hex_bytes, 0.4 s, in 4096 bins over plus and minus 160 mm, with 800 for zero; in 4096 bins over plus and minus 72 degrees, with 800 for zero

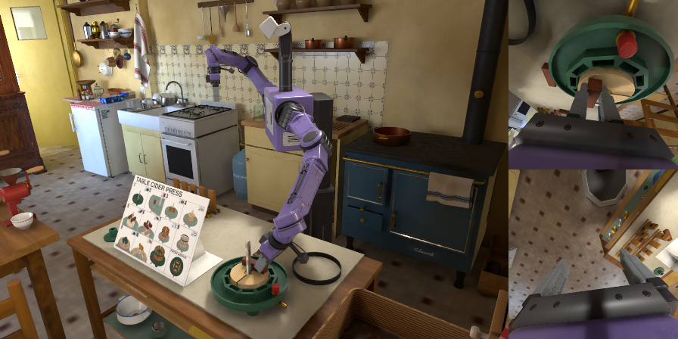R -206 307 1886, 0 100 0, 12 0 -99, 94. L -1 684 968, -39 86 32, -63 0 -78, 23. Base. Camera 794, -1 35 94, 100 4 0

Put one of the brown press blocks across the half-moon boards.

80080080080080080000080D7FB7FB7FF7F57FFA43800800800
